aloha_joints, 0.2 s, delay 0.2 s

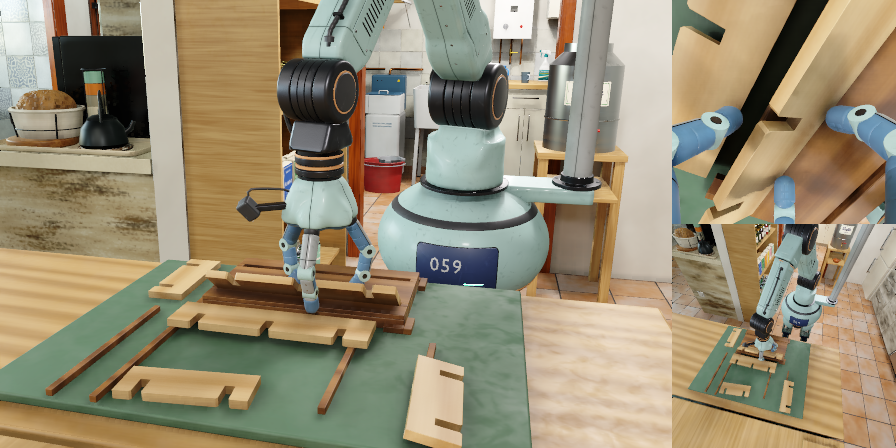R joints 18 32 103 1 42 162, 461 -153 51, -4 0 -100, -100 0 4, 70, tips 0 -43 146, 37 22 147, -37 22 146. Torso joints 314. Base. Camera 1211 52 358, -93 -23 -27, -24 97 0
[0.310, 0.557, 1.806, 0.019, 0.740, 2.822, 0.50, 0.000, -0.043, 0.146, 0.037, 0.022, 0.147, -0.037, 0.022, 0.146, 0.314, 0.000, 0.000, 0.000]

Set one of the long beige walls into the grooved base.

[0.319, 0.547, 1.834, 0.038, 0.704, 2.798, 0.36, 0.000, -0.036, 0.145, 0.027, 0.016, 0.145, -0.028, 0.016, 0.144, 0.314, 0.000, 0.000, 0.000]
